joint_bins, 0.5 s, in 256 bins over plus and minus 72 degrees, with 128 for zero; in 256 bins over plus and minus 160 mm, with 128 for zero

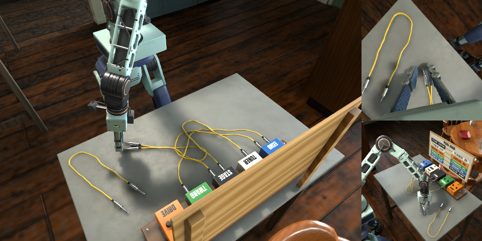R joints -4 46 -38 109 28 36 71, 426 -245 50, -9 -15 -98, -87 49 1, 28. Torso joints 390. Base. Camera 1004 -338 769, -56 35 -75, 55 83 -2

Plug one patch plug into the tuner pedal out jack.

131 133 132 127 131 124 127 107 128 128 128 128
